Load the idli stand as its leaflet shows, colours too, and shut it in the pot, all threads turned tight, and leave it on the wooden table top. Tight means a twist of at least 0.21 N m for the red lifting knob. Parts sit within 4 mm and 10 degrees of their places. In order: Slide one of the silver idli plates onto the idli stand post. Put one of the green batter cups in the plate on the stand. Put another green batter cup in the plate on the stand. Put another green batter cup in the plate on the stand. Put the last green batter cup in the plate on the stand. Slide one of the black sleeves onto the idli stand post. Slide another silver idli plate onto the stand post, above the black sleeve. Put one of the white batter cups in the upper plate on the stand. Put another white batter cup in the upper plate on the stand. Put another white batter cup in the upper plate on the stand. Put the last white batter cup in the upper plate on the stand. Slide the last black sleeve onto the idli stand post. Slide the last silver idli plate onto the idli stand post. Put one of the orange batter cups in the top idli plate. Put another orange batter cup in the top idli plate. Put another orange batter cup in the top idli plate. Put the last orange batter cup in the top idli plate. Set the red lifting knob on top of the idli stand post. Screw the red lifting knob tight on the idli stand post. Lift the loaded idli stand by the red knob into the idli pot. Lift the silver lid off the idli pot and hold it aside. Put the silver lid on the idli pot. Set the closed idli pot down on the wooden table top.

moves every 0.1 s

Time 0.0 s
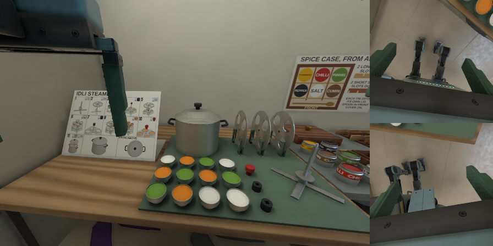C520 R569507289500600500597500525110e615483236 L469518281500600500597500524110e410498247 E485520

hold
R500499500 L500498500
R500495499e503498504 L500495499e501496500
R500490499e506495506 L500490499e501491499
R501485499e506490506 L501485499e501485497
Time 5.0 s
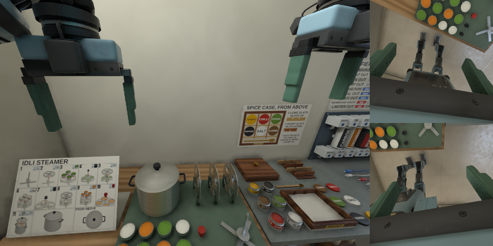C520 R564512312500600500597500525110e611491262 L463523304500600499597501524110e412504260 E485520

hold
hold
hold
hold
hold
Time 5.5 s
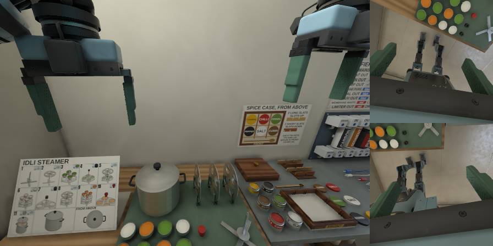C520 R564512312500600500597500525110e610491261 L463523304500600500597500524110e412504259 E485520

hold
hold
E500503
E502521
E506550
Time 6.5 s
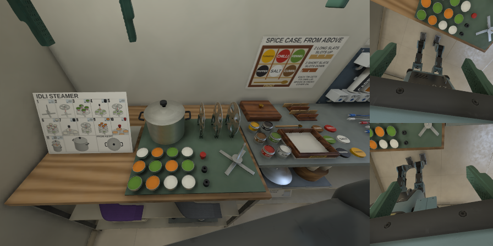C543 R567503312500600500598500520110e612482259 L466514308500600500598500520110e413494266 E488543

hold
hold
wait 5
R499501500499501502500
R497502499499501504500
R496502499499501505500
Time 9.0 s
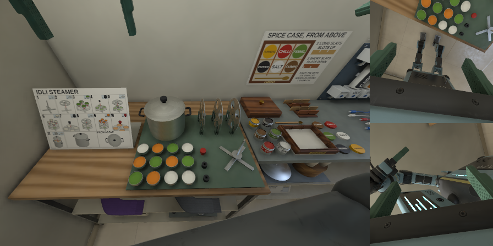C545 R551492310414549487550578464110e628493251 L466513309500600500598500520110e413494267 E488545

R504470514480513529500e514516495
R509468518477513530500e514517495
R516469522475513531500e514519495
R523470527473513531500e513519495
R529473532471512532500e513520496
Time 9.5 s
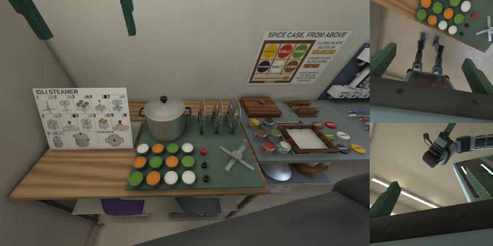C545 R556477319400498500499570428110e635502249 L466513309500600500598500520110e413494267 E488545

R535479536470511532500e512520498
R541486540468510533500e512522498
R545496543466508533500e511522498
R548507546464506534500e511524499
R548517547463504534500e510523500
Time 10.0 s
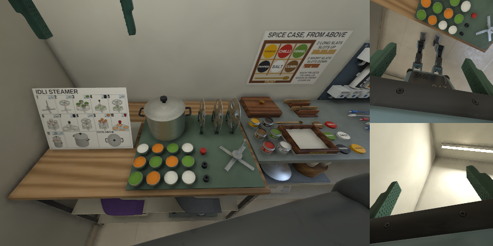C545 R577470340420451534459503409110e641513248 L467513309500600500598500520110e413494267 E488545

R547530547462502535500e509524501
R543542547461501535500e507522502
R536554544460499534500
R528563540460497534500
R519571534460495534500
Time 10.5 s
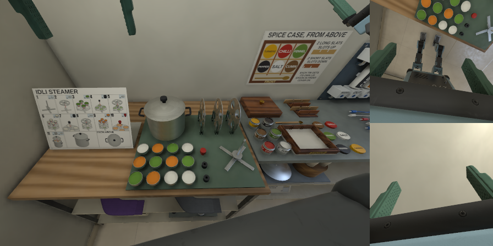C545 R600495366457454578490417445110e644525249 L467513309500600500598500520110e413494267 E488545

R509578528460493534500e504525506
R498581521460492534500e503525507
R486579514460491530500e501523510
R480565508466491520500e501520509
R480544504475491509500
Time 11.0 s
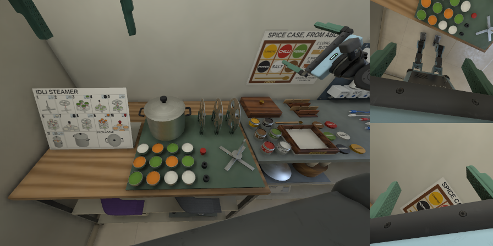C545 R597536376459495591544411515110e646538253 L467513309500600500598500520110e413494267 E488545

R484530501481491501500
R487523499484491498500
R487522496485491498500
R487520495485491498500
R487519493486490498500
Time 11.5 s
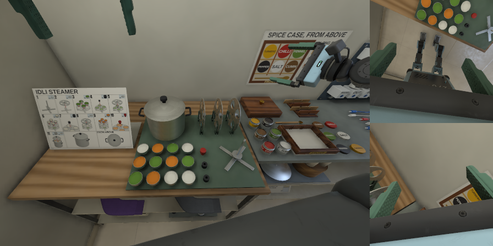C545 R589549375445523580538422549110e644547259 L467513309500600500598500520110e413494267 E488545

R488517491487490498500
R489516490487491498500
R490515489488491498500
R491514488489491499500
R492512487490492499500
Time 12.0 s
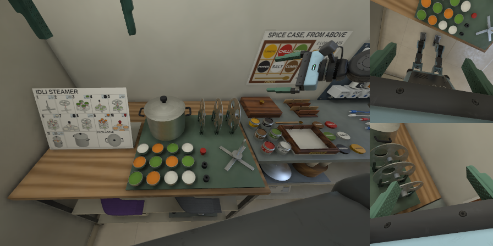C545 R583558370433541562526434571110e642553264 L467513309500600500598500520110e413494267 E488545

R493511487490492498500e495510509
R494510487491492498500e494512510
R495509488491492498500e495510508
R495507488492493499500e496507506
R496506488493494499500e496507506
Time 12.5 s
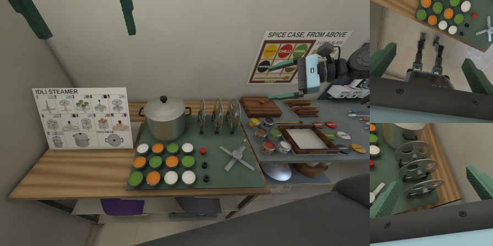C545 R580563363427552544513447584110e640558268 L466513309500600500598500520110e413494267 E488545

R497505489494494499500e496506505
R497506490495494499500e496506506
R498504492496495499500e497505504
R499503493496496499500e497504504
R499502494497497499500e497503504
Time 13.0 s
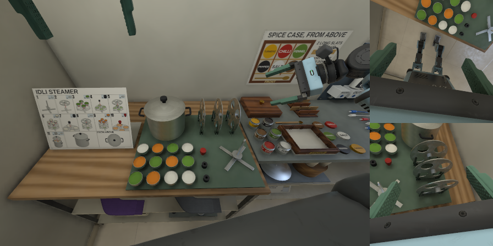C545 R579565358424557532503455589110e638561270 L466513309500600500598500520110e413494267 E488545

R499502495497497499500
R499502496
R499501498499499500500
hold
hold
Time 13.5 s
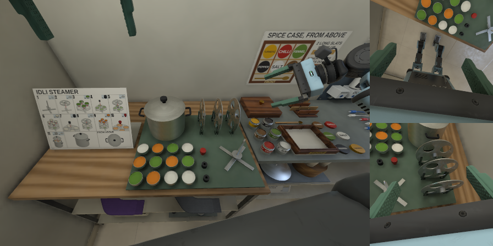C545 R578566356424559528500458591110e637562271 L466513309500600500598500520110e413494267 E488545

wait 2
L502501500500500499500
L505503501499499497500
L508504501499499494500
L512505501499498492500
L514506501498497491500
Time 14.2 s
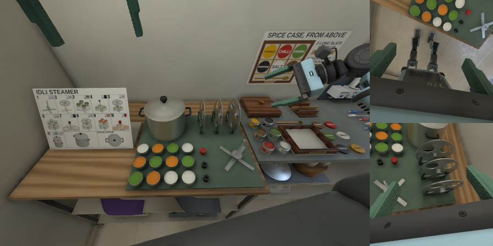C545 R578566356424559528500458591110e637562271 L470515309507600498597493522110e412496268 E488545

L517507501497497489500
L520506501496497487500e495510504
L523505500495495484500e494509504
L525504499494494483500e493512505
L527502498493493482500e492514505
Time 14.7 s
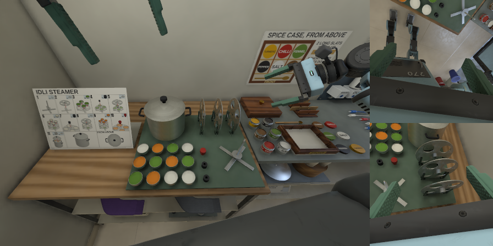C545 R578566356424559528500458591110e637562271 L480518309530595493592474530110e410501270 E488545

L528500498491492480500e491517506
L529495498489491478500e491517506
L529492498486490477500e492517506
L528488499484489476500e491519506
L525483500481488475500e491522507
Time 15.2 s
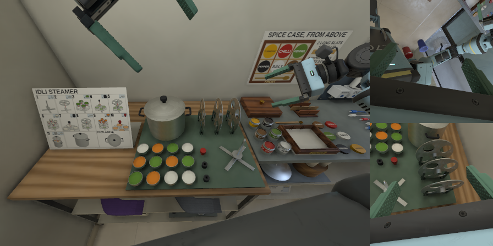C545 R578566356424559528500458591110e637562271 L495515308565574483570451552110e406510274 E488545

L523478502479488474500e490523506
L518477506475487474500e490526506
L514470509473486474500e489524503
L507472514470486474500e490526504
L501470519468487474500
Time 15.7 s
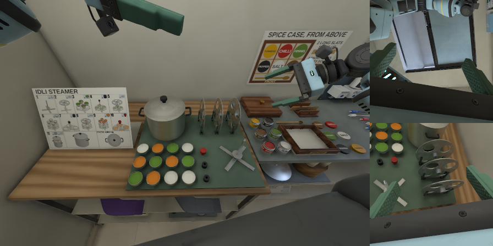C545 R578566356424559528500458591110e637562271 L506501311596521482525463590110e400522276 E488545

L494470524466487474500
R500502500 L488476531463488474500
L481479536461489474500
L476486541459489474500
L470494545458490474500
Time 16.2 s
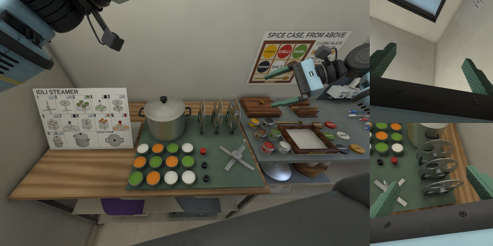C545 R578566356424559528500458591110e637562271 L499488329595470509500528596110e395538277 E488545

L465503547457490474500
L462513548457491474500
L460523548456492474500
L459535546456492474500
L459545541457492475500
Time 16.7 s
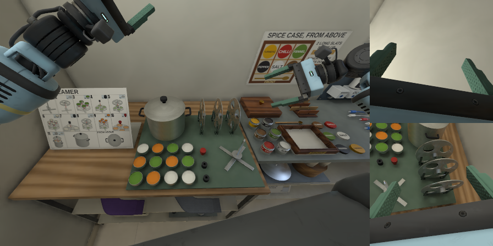C545 R578566356424559528500458591110e637562271 L478497354570457557517587545110e390552273 E488545

L461554536457492476500
L463561529457492476500
L466567522459491477500
L469572514460491479500e495526489
L471573505461491481500e495524488
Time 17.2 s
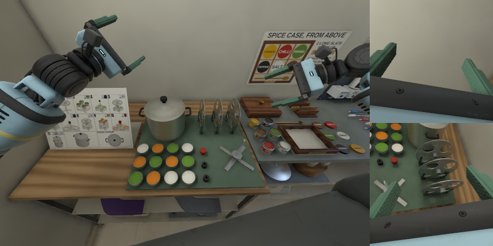C545 R578566356424559528500458591110e637562271 L461527368548487587551585485110e387566267 E488545

L469572497463489482500e494523485
L463566490467487485500e493522482
L456563485471487488500e492524479
L454558481473487490500e492524477
L456553476475487491500e493521477
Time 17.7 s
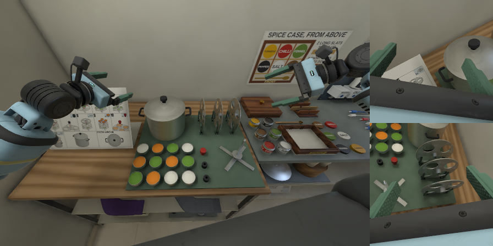C545 R579566356424559528500458591110e637562271 L438566362529536588579542456110e383578256 E488545

L460549472477487493500e493518476
L463546469478488494500e494516476
L467540468480490495500e495514478
L471536468481491496500e495512480
L474533468482492496500e496510481
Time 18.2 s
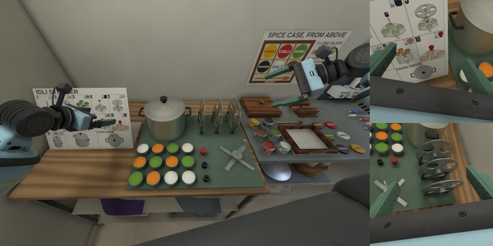C545 R579566356424559528500458591110e637562271 L419590345518566572591516463110e379587243 E488545

L477527469485493497500e496508482
L480523470486494498500e497507484
L483520473487494498500e497506487
L486515476489495499500e497504488
L489513480491496499500e498503490
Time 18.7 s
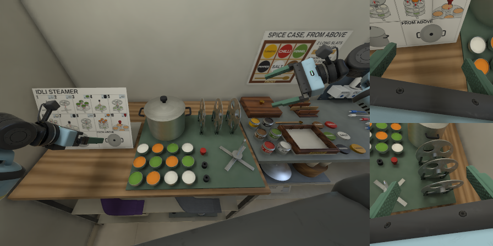C545 R579566356424559528500458591110e637562271 L409602329514582555596503471110e377591234 E488545

L491510484493497499500e499502492
L493508487494498500500e499502494
L496505491496498500500
L498502495
hold
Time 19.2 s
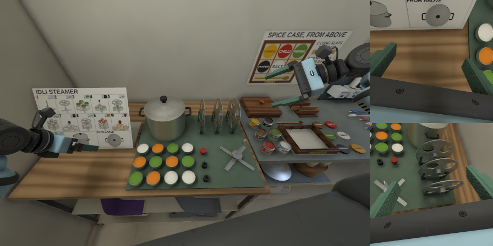C545 R579566356424559528500458591110e637562271 L406605323512587549597500475110e376592231 E488545

hold
R501505503500500500460
R503513506500500500460
R506525512500500500460
R509535517500500500460
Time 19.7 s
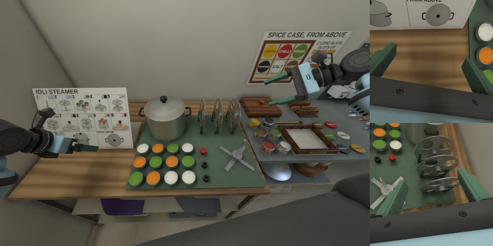C545 R580571359424559528500458591076e636564272 L406605323512587549597500475110e376592231 E488545

R510543520500500500470
R511547521
R511547522
R511547522
R509547523
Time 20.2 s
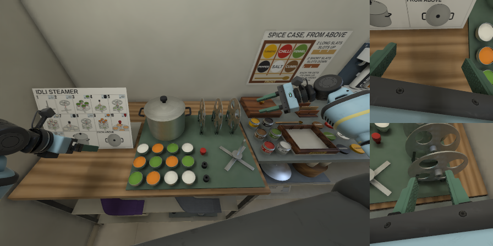C545 R585593369423558527500458591046e628575279 L406605323512587549597500475110e376591231 E488545

R505546524e477511521
R496541525
R489534524
R488523518
R492513512
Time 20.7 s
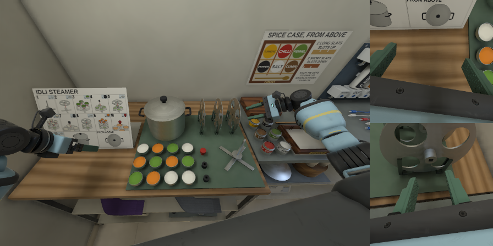C545 R583616382423558527500458591046e614580291 L406606323512587548597500475110e376592231 E488545

R496505506 L500500500
hold
R500500500
hold
R500500500500500500494
R497501500
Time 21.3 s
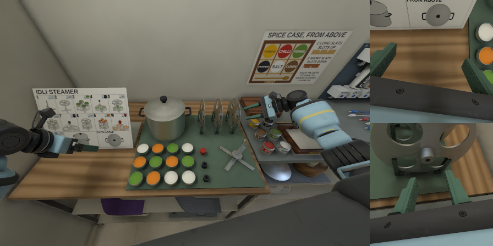C545 R582617383424559527500458591045e613580292 L406606323512587549597500475110e376592231 E488545

R492503501
R485505502500500499500
R480507502
R479507502
R481506502
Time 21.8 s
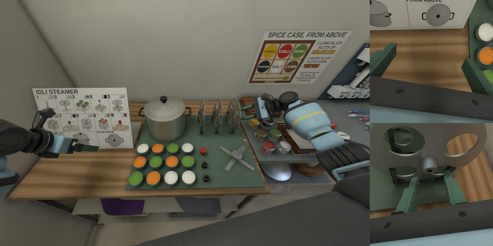C545 R574620384424559527499458591040e610582292 L406606323512587549597500475110e376592231 E488545

R485504502
R490503501
hold
hold
R500500500
hold
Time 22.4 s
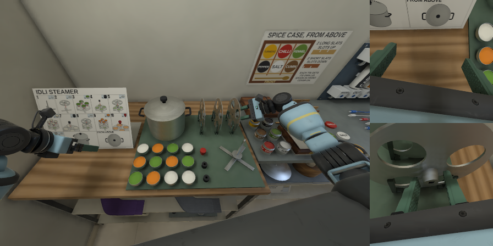C545 R569621385424559527499458591040e609584293 L406606323512587549597500475110e376592231 E488545

R500500500500499499460
R499500500
R499500500500500500500
hold
hold
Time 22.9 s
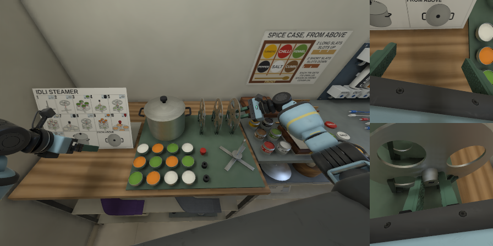C545 R569621385424560527499458591024e609584293 L406606323512587549597500475110e376592231 E488545

R499494500
R500485500
R501472500
R501464499500500500500
R501462495500500494500
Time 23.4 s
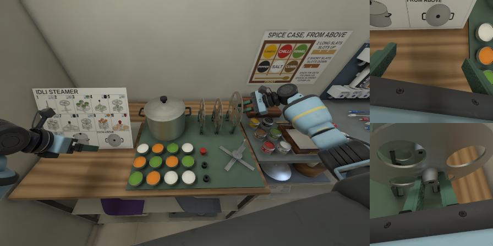C545 R569609384425561527498458591024e611581293 L406606323512587549597500475110e376592231 E488545

R501466490500500487500e520481495
R501474483500500481500e521479493
R501482479500500476500e518480494
R500486478500499474500
R498490478500499473500
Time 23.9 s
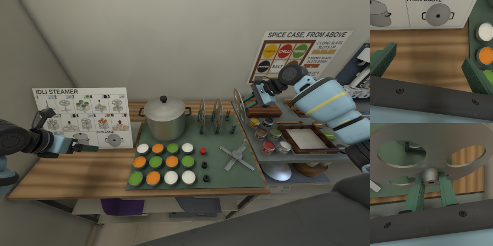C545 R570598374457586527481462590024e621570290 L406605323512587549597500475110e376592231 E488545

R496489478500500473500
R493491478500500473500
R490492477500500473500
R488495477500500473500
R486497476500499473500
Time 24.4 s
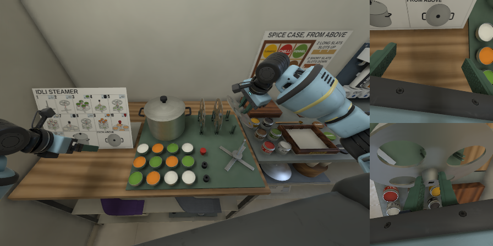C545 R565594362504596529465475590024e617565295 L406605323512587549597500475110e376592231 E488545

R484499475500499473500e477492519
R483502476500500475500e477488519
R483504476499500477500e477482519
R484507476499500479500e477473519
R485508478500500481500e475465519
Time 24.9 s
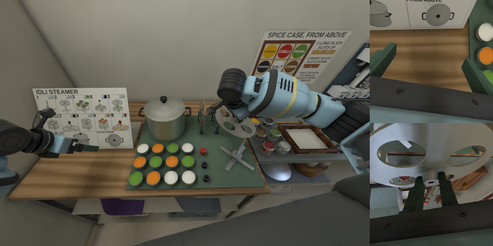C545 R557596350545584529457492590024e606557305 L406606324512587549597500475110e376592231 E488545

R486510479500500482500e473465517
R489509482500500486500e473472514
R492506487500501490500e479480509
R496505493499501495500e487491505
hold
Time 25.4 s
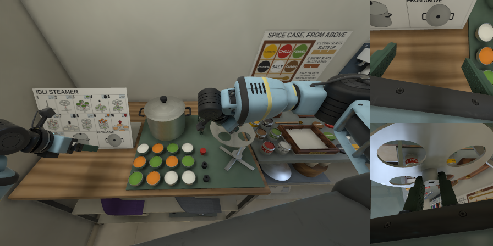C545 R552599343560574529456500590024e594544311 L406605323512586549597500475110e376591231 E488545

R500501499
hold
R500499500
hold
R502499499
R505500495e504496498
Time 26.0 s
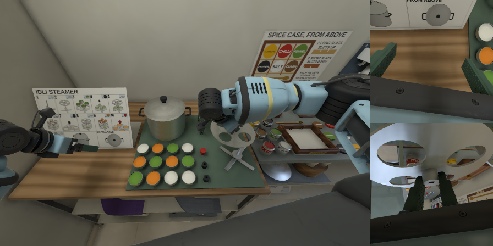C545 R553599342560574529456500590024e594544311 L406606323512587549597500475110e376592231 E488545

R510500491500500499500e507490497
R517500485e513484494
R521501482501500499500e516482492
R522501481e519482490
R518505484e514488492
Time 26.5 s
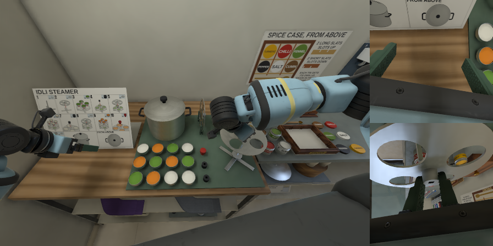C545 R563600334561573530456499590024e601536308 L406606324512586549597500475110e376592231 E488545

R510508492e504494497
R503510498e497497501
R499509500e496497502
R500505500e497497501
Re499498500
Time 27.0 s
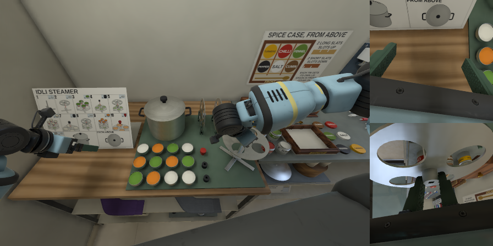C545 R565604333561573530456500590024e602534307 L406605323512586549597500475110e376592231 E488545

hold
hold
hold
R500504500
R500509500
R500517500
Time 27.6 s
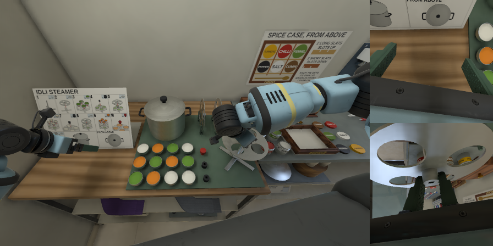C545 R564606333561573530456500590024e601535308 L406606324512587549597500475110e377592231 E488545

R501526500
R500533501
R501539500
R501538500e490519505
R501533500
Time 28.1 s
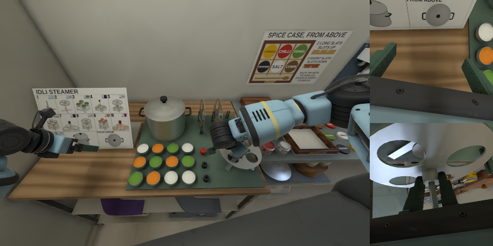C545 R564622333561573530456500590024e598544310 L406606323512587549597500475110e376592231 E488545

R500524500
R500515500
hold
R500502500
hold
hold
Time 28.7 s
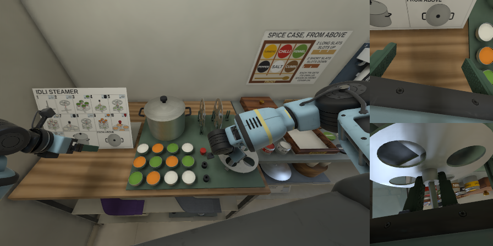C545 R564631333561573530456500590024e596548311 L406605323512587549597500475110e376592231 E488545

R501502500500500500540
R501502500500500500540
R500501500500500500540
hold
hold
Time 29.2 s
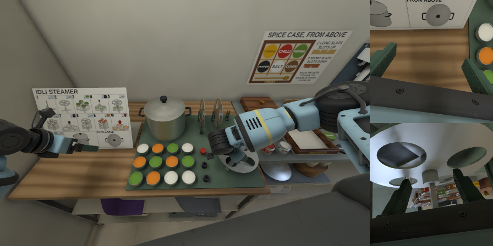C545 R564631333561573530456500590069e596549311 L406605323512587549597500475110e376592231 E488545

R500500500
R498498500
R495493498
R486487495501502501500
R475482493501505504500
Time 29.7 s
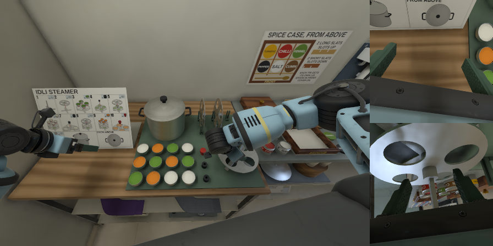C545 R560627331561574529458498591069e594548311 L406605323512587549597500475110e376592231 E488545

R466484495502510508500
R462492500503516513500
R462499503503519516500e486503504
R463502505504520517500
R462502506505521517500
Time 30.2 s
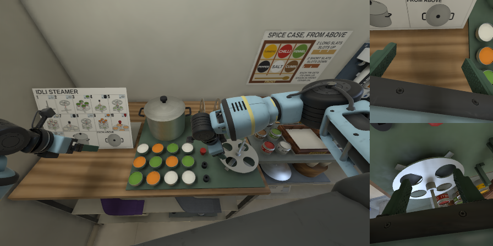C545 R540624332547587517491486599069e587548313 L406605323512587549597500475110e376592231 E488545

R462503505504521517500
R463502506504520517500
R462502506504520517500
R462502507504520517500
R462502507504520517500e490507501
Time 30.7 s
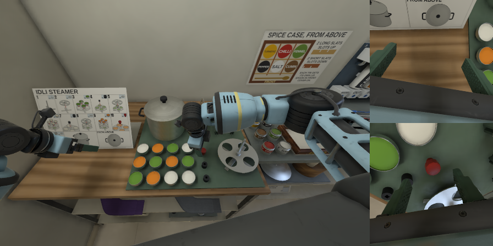C545 R519626335523597510534482592069e581554314 L406606323512587549597500475110e376592231 E488545

R462501507504520516500e491506501
R462501507505521517500e491509501
R462502507505520517500e492511500
R462500508504520517500e491510499
R462502508504519516500
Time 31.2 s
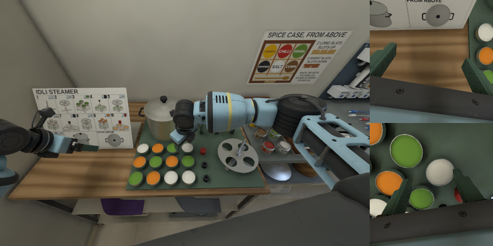C545 R498626339497599514570492571069e576559315 L406605324512586549597500475110e376592231 E488545

R461506509504517514500
R466508507503513511500
R476507505502507506500
R488505503
hold
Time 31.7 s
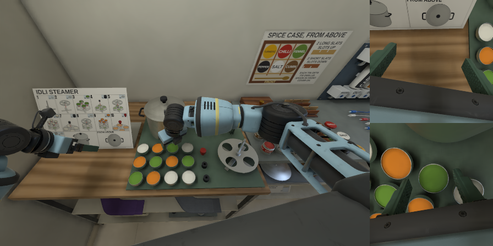C545 R485629342486597519581500559069e568564314 L406606324512587549597500475110e376592231 E488545

R500501501
R500500500
hold
R501503499
R502509499500500501500
R503514498
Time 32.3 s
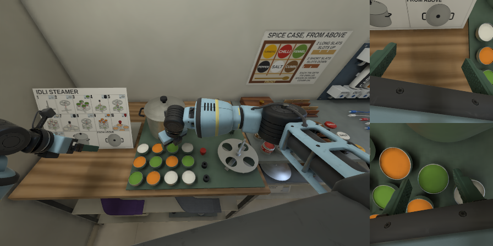C545 R486631342486597519581500559069e568565314 L406606324512587549597500475110e376592231 E488545

R503516499
R501512500
R500506500
hold
hold
R500500500500500500460
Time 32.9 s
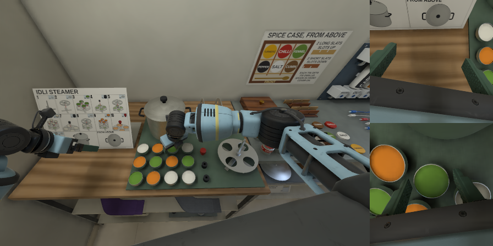C545 R486636341486597519581500559069e568568313 L406606324512587549597500475110e376592231 E488545

R500501500500500500460
R500501500500500500460
R500501500500500500460
R500501500500500500490
R500501500500500500490
R500501500500500500490
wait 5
R500495500e500494502
